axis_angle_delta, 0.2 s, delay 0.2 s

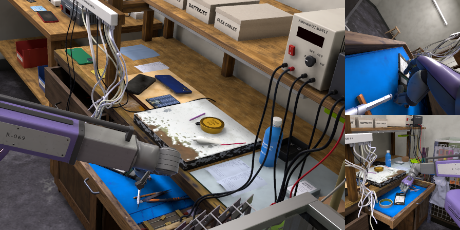R 472 331 10, -10 38 -92, -85 46 28, 16, tips 16 23 104, 17 71 105, 6 36 87, -9 32 78, -18 32 70. Camera 773 -900 934, -14 87 -48, 97 21 10

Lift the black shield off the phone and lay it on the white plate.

position: 0.1 0.8 1.0; rotation: -0.62 -0.60 0.51 7.1; gripper: 1.5; thumb: 0.2 0.1 -0.1; index: 0.0 0.0 0.0; middle: 0.0 0.0 0.0; ring: 0.0 0.0 -0.1; little: 0.0 0.0 0.1
